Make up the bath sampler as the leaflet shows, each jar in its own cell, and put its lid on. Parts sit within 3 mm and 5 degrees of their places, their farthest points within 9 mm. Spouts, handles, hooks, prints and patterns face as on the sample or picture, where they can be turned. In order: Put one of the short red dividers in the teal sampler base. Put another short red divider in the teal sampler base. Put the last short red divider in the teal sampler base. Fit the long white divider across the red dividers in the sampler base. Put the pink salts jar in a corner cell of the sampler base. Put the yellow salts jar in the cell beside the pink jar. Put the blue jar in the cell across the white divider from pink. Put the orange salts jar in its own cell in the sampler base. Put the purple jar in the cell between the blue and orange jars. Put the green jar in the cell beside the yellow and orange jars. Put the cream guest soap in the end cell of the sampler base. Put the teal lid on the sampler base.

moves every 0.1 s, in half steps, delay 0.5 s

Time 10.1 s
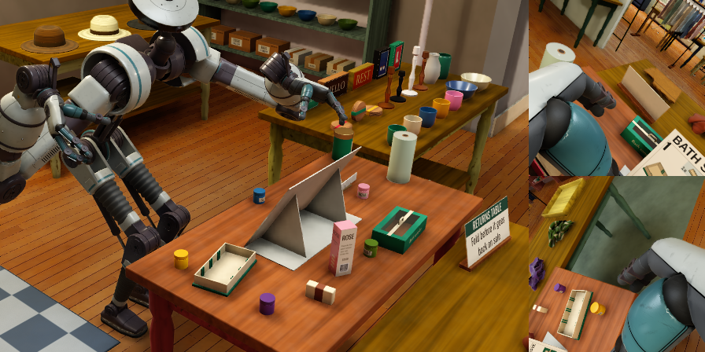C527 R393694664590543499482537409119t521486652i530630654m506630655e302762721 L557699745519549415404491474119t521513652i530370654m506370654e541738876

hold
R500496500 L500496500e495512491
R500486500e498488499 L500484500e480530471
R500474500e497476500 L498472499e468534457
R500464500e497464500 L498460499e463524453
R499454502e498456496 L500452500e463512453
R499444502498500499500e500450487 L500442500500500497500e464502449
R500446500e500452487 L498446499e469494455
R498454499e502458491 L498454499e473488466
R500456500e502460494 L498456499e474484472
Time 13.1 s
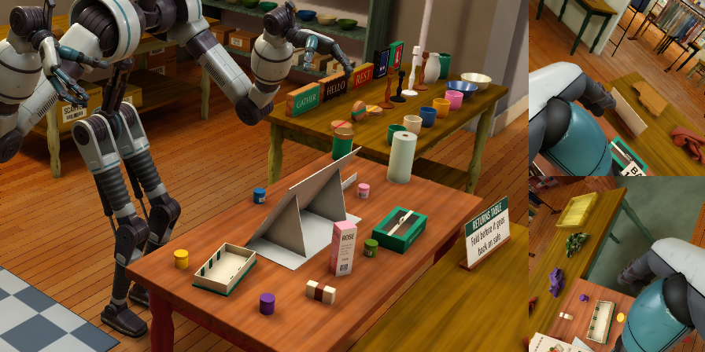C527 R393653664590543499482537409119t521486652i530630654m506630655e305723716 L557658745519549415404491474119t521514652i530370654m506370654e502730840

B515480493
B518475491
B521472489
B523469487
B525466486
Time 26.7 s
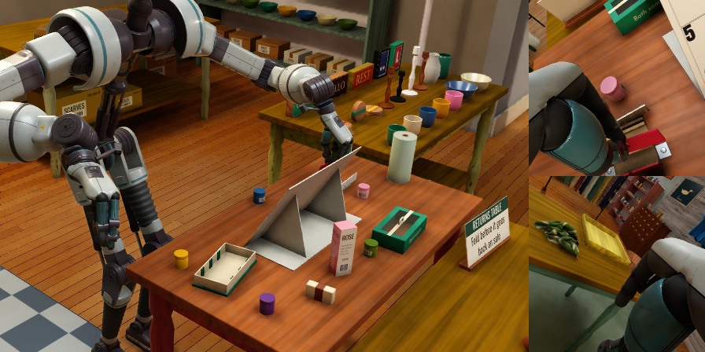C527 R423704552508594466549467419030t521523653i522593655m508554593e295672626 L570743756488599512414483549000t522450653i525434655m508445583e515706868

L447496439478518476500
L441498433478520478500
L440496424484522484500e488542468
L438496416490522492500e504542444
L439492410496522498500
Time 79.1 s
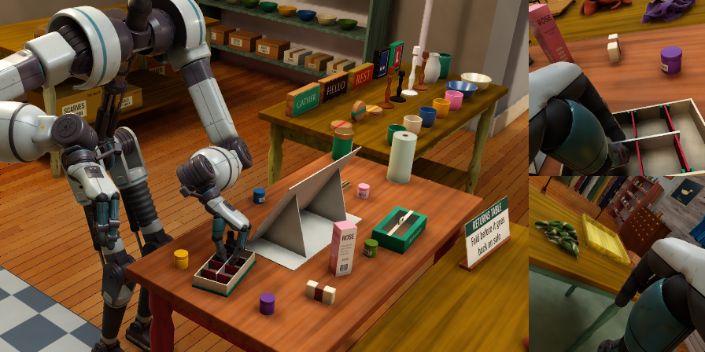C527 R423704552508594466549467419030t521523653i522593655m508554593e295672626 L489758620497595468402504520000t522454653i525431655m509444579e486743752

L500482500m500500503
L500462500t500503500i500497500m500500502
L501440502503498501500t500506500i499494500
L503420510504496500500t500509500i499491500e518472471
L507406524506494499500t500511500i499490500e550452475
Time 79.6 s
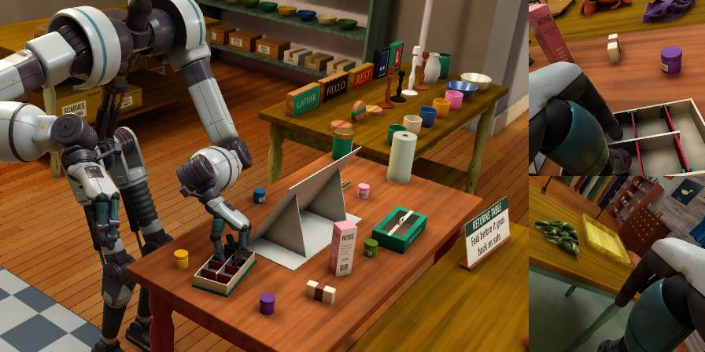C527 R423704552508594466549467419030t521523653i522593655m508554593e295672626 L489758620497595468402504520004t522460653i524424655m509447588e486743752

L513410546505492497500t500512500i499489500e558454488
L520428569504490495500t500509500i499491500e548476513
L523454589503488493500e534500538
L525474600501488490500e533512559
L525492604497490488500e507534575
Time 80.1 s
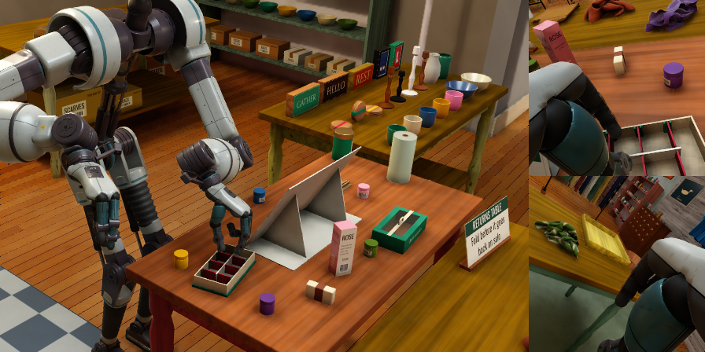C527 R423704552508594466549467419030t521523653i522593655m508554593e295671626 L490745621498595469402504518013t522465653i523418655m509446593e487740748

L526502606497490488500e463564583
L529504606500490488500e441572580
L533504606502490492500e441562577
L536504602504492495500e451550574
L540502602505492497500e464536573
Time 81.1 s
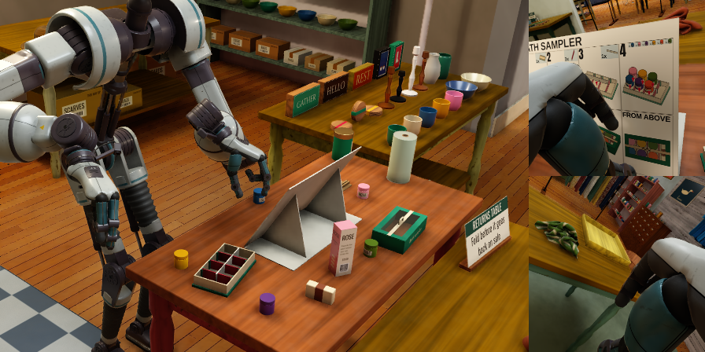C527 R423704552508594466549467419030t521523653i522593655m508554593e295672626 L504728668515594470401517501031t521477653i522406655m509446593e488751775

L572502581504490495500e454522539
L576502576504490495500e464514533
L582502570506492494500e491502540
L587502564506492494500e517492548
L593502558503492493500e530488547
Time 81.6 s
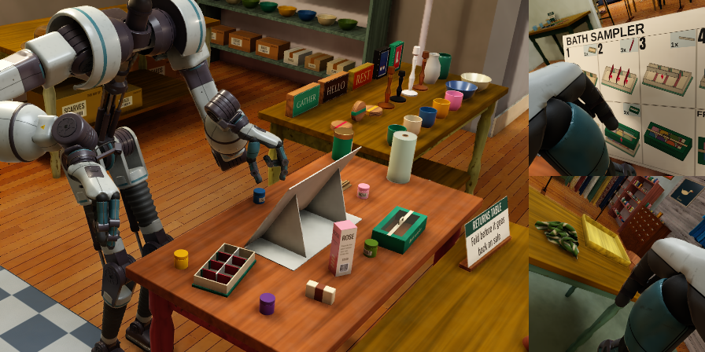C527 R424704552508594466549467419030t521523653i522593655m508554593e295672626 L518728694519595475402519495031t521477653i522406655m509446593e481758794

L597502554501492495500e534486541
L598502546502492496500e535484531
L601498540505492501500e543478517
L603498539510494508500e555472502
L606498537512496516500e567466490
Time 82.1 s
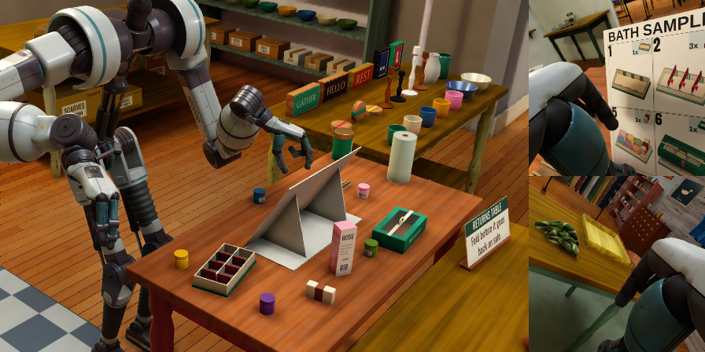C527 R423704552508594466549467419030t521523653i522593655m508554593e295671626 L539729714524595480403522489031t521477653i522406655m509446593e476760805

L606502537513496522500e575460481
L603506536514496524500
L598520535512496521500
L582532528511496514500
L560544522507496508500
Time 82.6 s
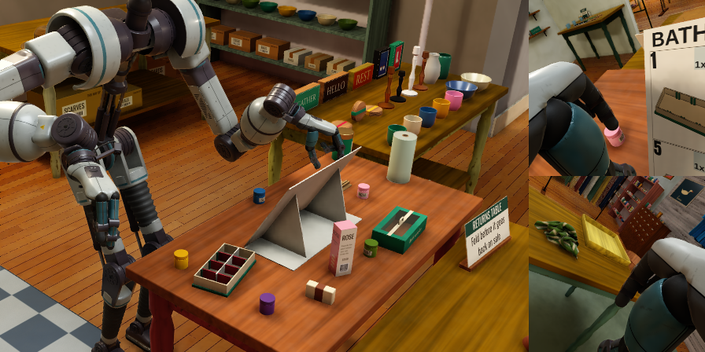C527 R423704552508594466549467419030t521523653i522593655m508554593e295671626 L566729726524596486404521484031t521477653i522406655m509446593e487755811

L539552514
L521560508501498497500
L510558506501498497500
L504548502e483510515
L500532500
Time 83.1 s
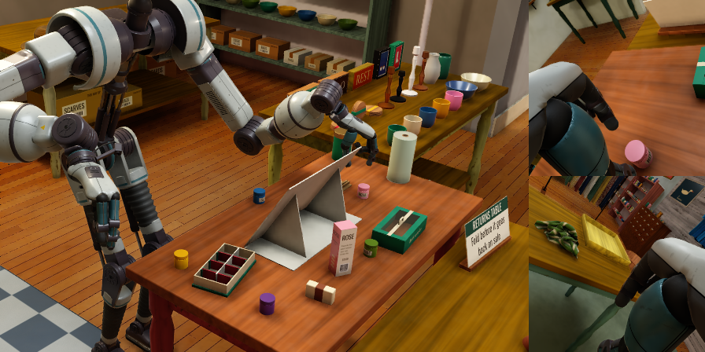C527 R424704552508594466549467419030t521523653i522593655m508554593e295672626 L592734736504600499402504482031t521477653i522406655m509446593e503745807

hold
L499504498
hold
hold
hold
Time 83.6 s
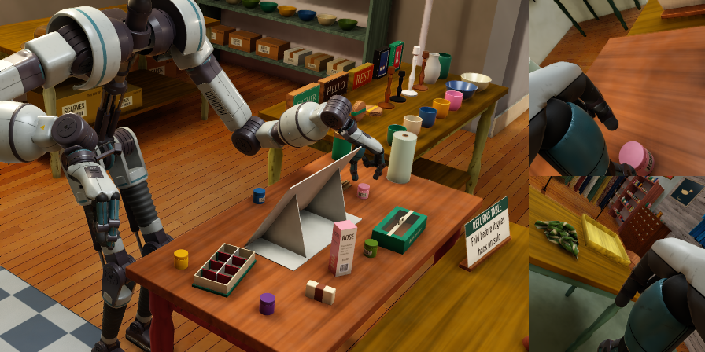C527 R423704552508594466549467419030t521523653i522593655m508554593e295672626 L598748739503600500402503480031t521477653i522406655m509446593e501747809

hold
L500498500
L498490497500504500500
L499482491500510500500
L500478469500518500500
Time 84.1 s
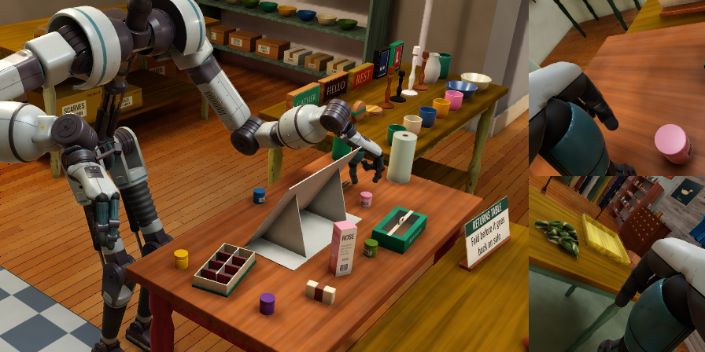C527 R423704552508594466549467419030t521523653i522593655m508554593e295672626 L598749738503600500402503480031t521477653i522406655m509446593e500747810

L501480448500524500500
L499494433500526500500
L499510433500524500500
L500520453498516501500
L500522481
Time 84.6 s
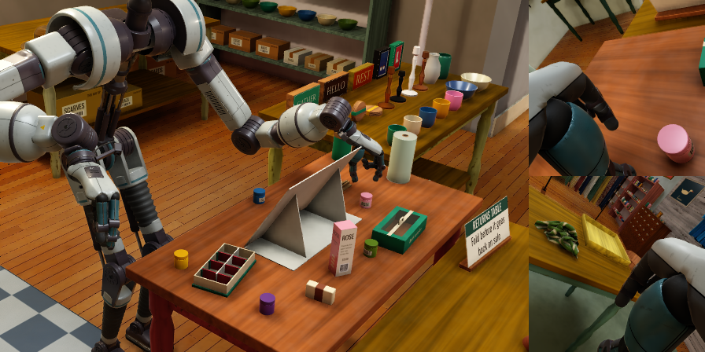C527 R423704552508594466549467419030t521523653i522593655m508554593e295672626 L598748738504600500401503483031t521477653i522406655m509446593e501747810

L501516497
hold
L500500500500502500500
hold
L500502500500500500500
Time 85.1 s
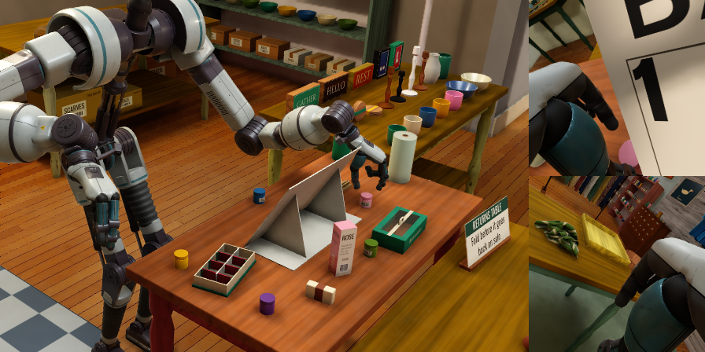C527 R423704552508594466549467419030t521523653i522593655m508554593e295671626 L598747722503600500400503504031t521477653i522406655m509446593e504745804

Lt500496500i500503500
L499506503
L498512501t500493499i500507499m500500498
L500520500t500499500i500502500m499500500
L500522500m500500501
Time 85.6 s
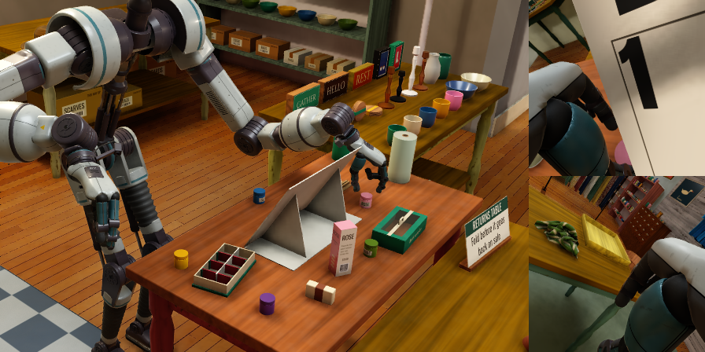C527 R423704552508594466549467419030t521523653i522593655m508554593e295672626 L598749722503600500400503505031t521477653i522406655m509446593e503745805

L500520500i500499500
L500516500
hold
hold
L500500500t500498500i500501500
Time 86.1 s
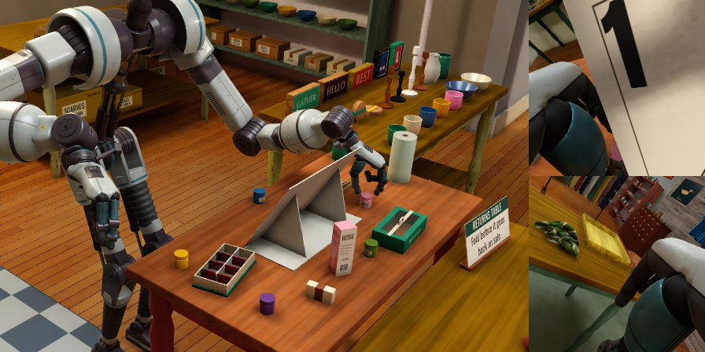C527 R423704552508594466549467419030t521523653i522593655m508554593e295672626 L598752722503600500400503505023t522472653i522411655m509446592e502746805

Lt500495500i500504500
Lt500495500
Lt500495500i501505500
Lt500499500i500501500
Lt500497499i500504499m500500499
Lt501492498i501508498m500500496
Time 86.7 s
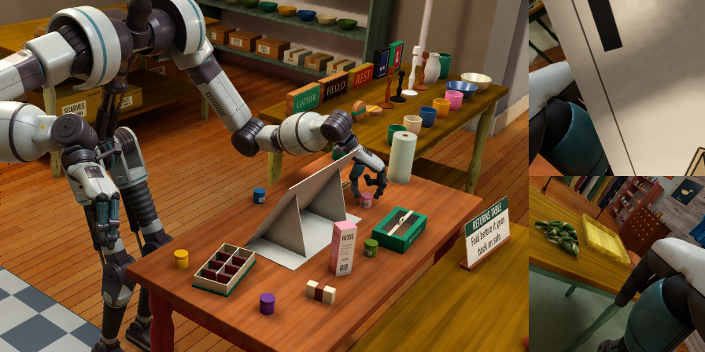C527 R423704552508594466549467419030t521523653i522593655m508554593e295672626 L598755722503600499400503505025t521473653i522410655m509446593e501747806

Lt501489498i502511498
L500498500t501489498m500500496
L500486500i501511498m500500496
L502470499t501489498m500500496e514490501
L502450499500506500500m500500496
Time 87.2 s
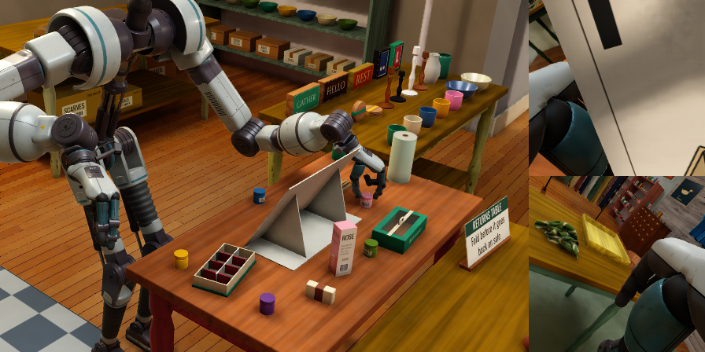C527 R423704552508594466549467419030t521523653i522593655m508554593e295672626 L598755722503600499400503505020t522469653i522414655m509446593e501747806

L500432500500512500500m500500496
L500412500500518500500
L499400498500522500500m500500496
L499392498500526500500
L497390499500526500500
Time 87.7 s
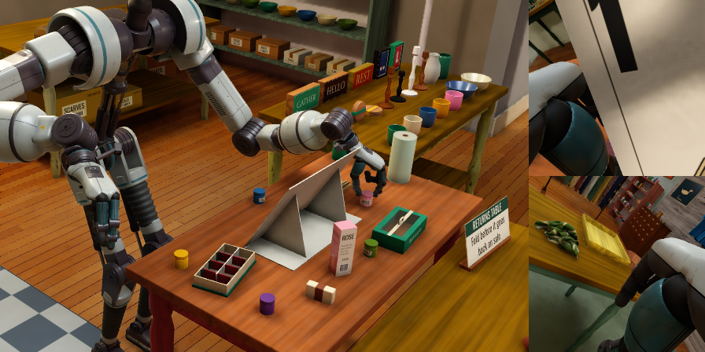C527 R423704552508594466549467419030t521523653i522593655m508554593e295672626 L598752722503600499400503505018t522468653i523415655m509446586e502746805

L496390498499526503500m500499498
L495390496499528503500
L494390494500530500500e553444491
L491390493500530500500
L485392490498530501500
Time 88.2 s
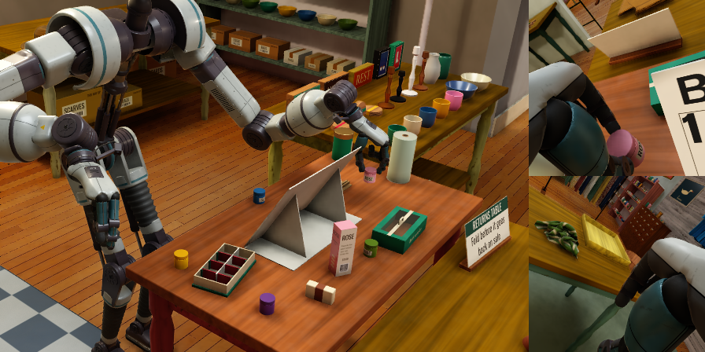C527 R423704552508594466549467419030t521523653i522593655m508554593e295672626 L598729722504600499403504522018t522468653i523415655m509445580e512738805

L477398486497532499500
L456428473497532495500
L436464459494532490500
L422500451490528483500
L419518451488524477500
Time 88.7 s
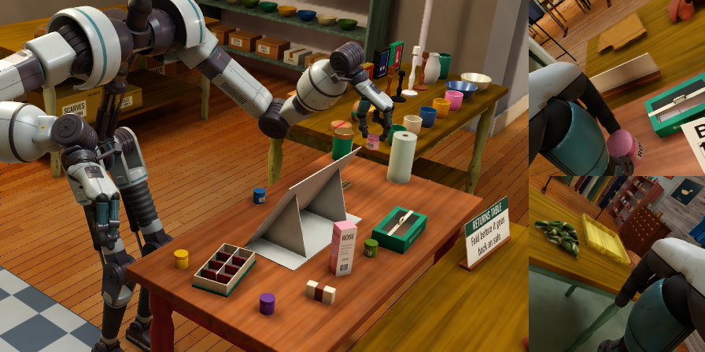C527 R423704552508594466549467419030t521523653i522593655m508554593e295672626 L596699721504600499412504547018t522468653i523415655m509445579e525725803

L417528452486524476500
L416528450486526476500
L415532444490528483500
L415532439494528490500
L417530435497526495500
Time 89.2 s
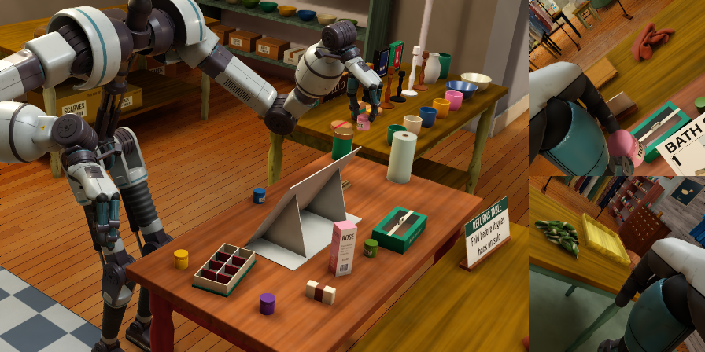C527 R423704552508594466549467419030t521523653i522593655m508554593e295672626 L583684712511599492429513570018t522468653i523415655m509445578e528722799

L419530434499526498500e472524473
L422530432502526499500e475520466
L423530430502526499500
L425530429502526499500
L426530428500528500500
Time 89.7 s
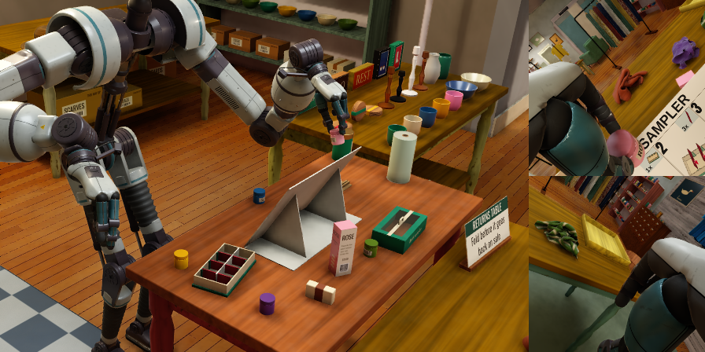C527 R423704552508594466549467419030t521523653i522593655m508554593e295672626 L561691697526594478452532582018t522468653i523415655m509445578e516735801

L429530424500528500500
L430530423502526499500
L436528420505524501500
L438526416510524506500e491492431
L441526414515524510500e503478419
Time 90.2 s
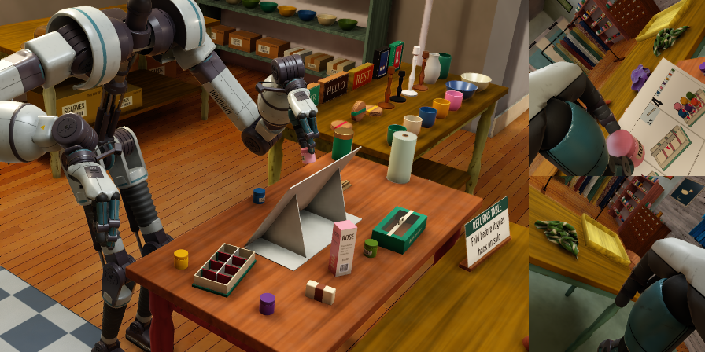C527 R423704552508594466549467419030t521523653i522593655m508554593e295671626 L539699679523594474474532591018t522468653i523415655m509445578e510739793

L443526413522522513500e530452426
L447524415525522515500e552428431
L448522417525522515500e561410438
L452538424521522511500e558414453
L457548432514520508500e536438462
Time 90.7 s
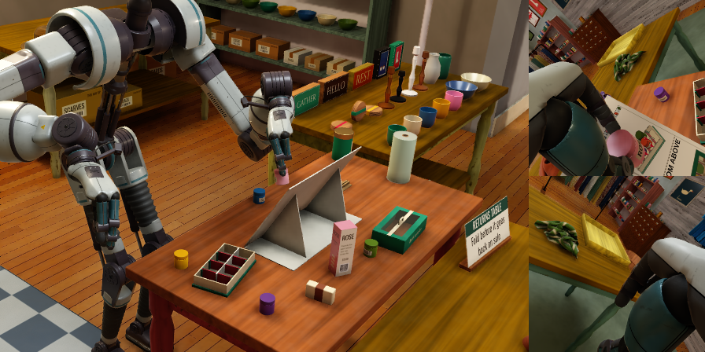C527 R423704552508594466549467419030t521523653i522593655m508554593e295671626 L521706657516595474496527596018t522468653i523415655m509445578e507739779

L471558455506514506500e506482478
L482558474
L490560487498504501500
L496556493
L498558497
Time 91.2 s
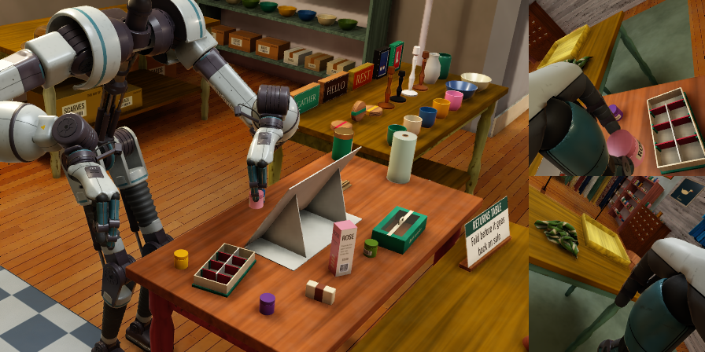C527 R424704552508594466549467419030t521523653i522593655m508554593e295671626 L505715635503600493515506599018t522468653i523415655m509445578e519721761

L498558497
L499548498
L500536500500502500500
L500518500
hold
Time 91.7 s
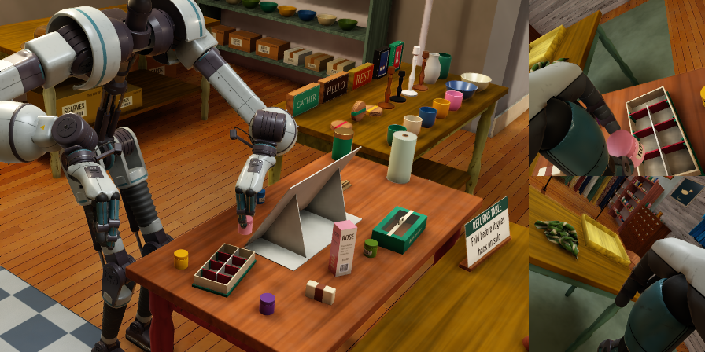C527 R423704552508594466549467419030t521523653i522593655m508554593e295672626 L500730628500600497522503597018t522468653i523415655m509445578e517721758

hold
hold
L503508501500498500500
L503516501500496500500
L501524502
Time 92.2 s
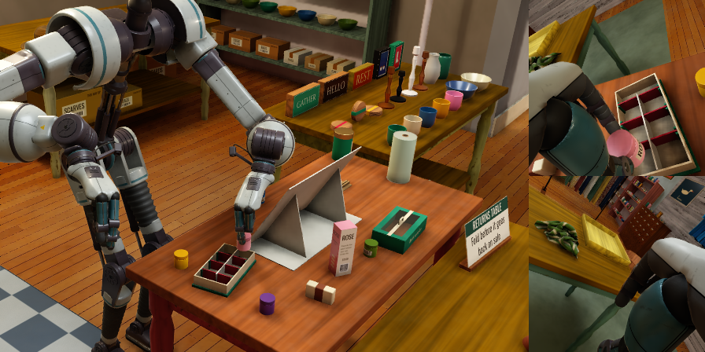C527 R423704552508594466549467419030t521523653i522593655m508554593e295672626 L499741627500600497523503597018t522468653i523415655m509445578e515726761

L501528502500498500500
L500530500
L500528500
L500524500
L500520500
L500516500
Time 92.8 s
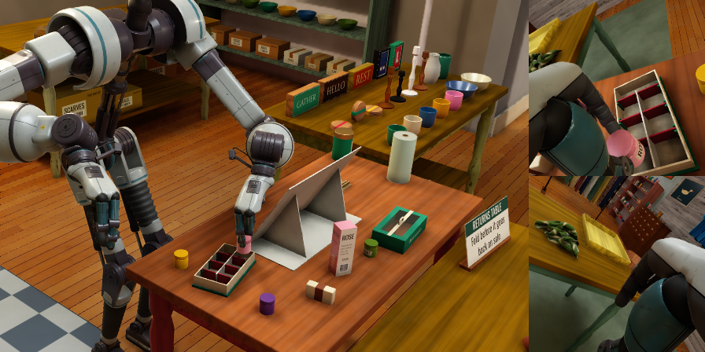C527 R423704552508594466549467419030t521523653i522593655m508554593e295672626 L500744628500600497521503598018t522468653i523415655m509445578e514727762

L500514500
hold
hold
hold
Lt500492498i501508498
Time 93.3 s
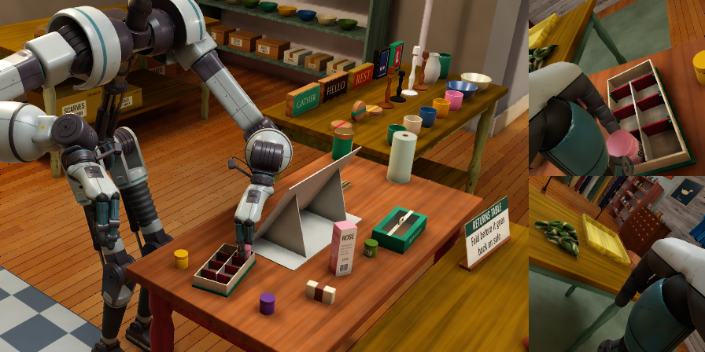C527 R423704552508594466549467419030t521523653i522593655m508554593e295672626 L500751628500600497521503598018t522468653i523415655m509445578e512729763

Lt500497500i500503500
Lt500501500i500499500
hold
Lt500501500i500499500
Lt500501500
Lt500503500i499497500
Lt500506500i499495500m500501504
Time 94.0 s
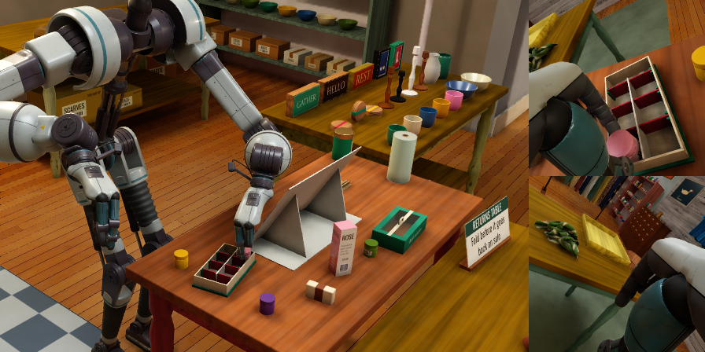C527 R423704552508594466549467419030t521523653i522593655m508554593e295672626 L500753628500600497521503598019t522469653i522414655m509445578e512730764

Lt500505500m500500507
Lt500503500i500499500m500500507
Lm500500508
Lm499500507
L500498500m499501506
L500488500m500500503
L497474499500502500500t500501500i500499500
L486458497500510500500t500502500i499497500
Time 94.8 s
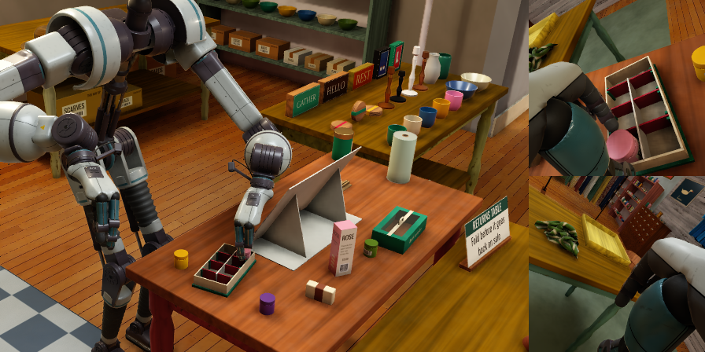C527 R423704552508594466549467419030t521523653i522593655m508554593e295672626 L500753628500600497521503598028t521475653i522408655m509445584e512730764

L468450493500518500500
L439458492497526499500
L414474489493532497500
L398490486493534497500
L396496483496532500500
